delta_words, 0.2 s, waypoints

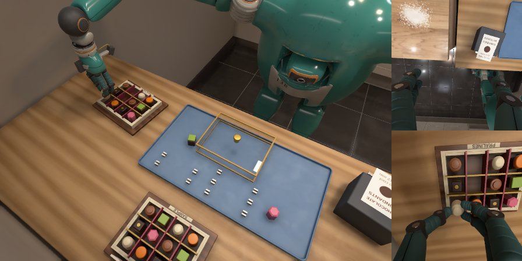R -318 539 583, 0 100 -1, 78 0 -63, 15, tips 0 -17 145, 12 15 147, -12 15 147. L 602 319 189, 0 100 0, -85 0 52, 126, tips 0 75 145, 12 -74 147, -12 -74 147. Base. Camera 614, -1 80 60, 100 1 0

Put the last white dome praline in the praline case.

R down 6 near 1 close 14t500506498i500495498m500495498 B500500500
